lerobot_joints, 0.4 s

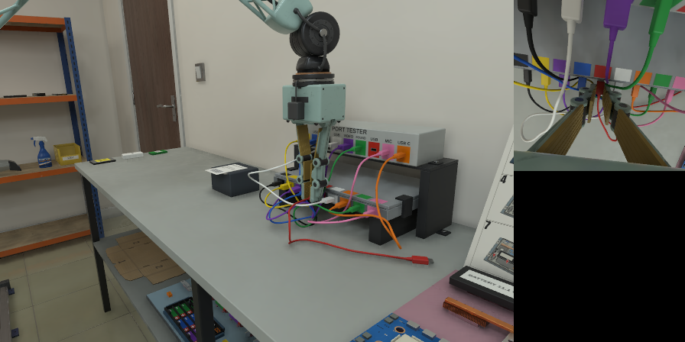R joints 24 44 85 0 52 -24, 826 -354 91, -1 0 -100, 0 -100 0, 15. Torso joints 22. Camera 268 -917 343, 56 79 -25, 81 -59 -4
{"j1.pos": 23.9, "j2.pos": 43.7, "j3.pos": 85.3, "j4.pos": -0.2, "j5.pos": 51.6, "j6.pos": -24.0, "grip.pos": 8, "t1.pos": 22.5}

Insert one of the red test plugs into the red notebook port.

{"j1.pos": 23.6, "j2.pos": 44.3, "j3.pos": 84.1, "j4.pos": -0.1, "j5.pos": 51.5, "j6.pos": -23.7, "grip.pos": 0, "t1.pos": 22.4}
